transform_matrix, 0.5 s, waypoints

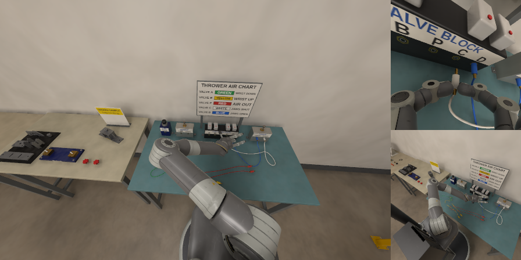R 672 -30 57, 70 -31 -64, 3 -88 47, 5, tips 0 -16 160, 30 125 156, 0 12 161, -30 126 155. Base. Head 6 49. Camera 18 165 915, 66 7 -75, 10 -99 0
matrix: 0.709 0.030 0.704 0.672 0.350 -0.883 -0.314 -0.030 0.612 0.469 -0.637 0.057; gripper: 0.005; thumb: 0.000 -0.016 0.160; index: 0.030 0.125 0.156; middle: 0.000 0.012 0.161; ring: -0.030 0.126 0.155
base: 0.000 0.000 0.000
head: 0.102 0.851

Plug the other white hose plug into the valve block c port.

matrix: 0.708 0.050 0.704 0.700 0.363 -0.881 -0.302 -0.028 0.606 0.470 -0.642 0.057; gripper: 0.000; thumb: 0.000 0.005 0.144; middle: 0.000 -0.019 0.137
head: 0.100 0.851
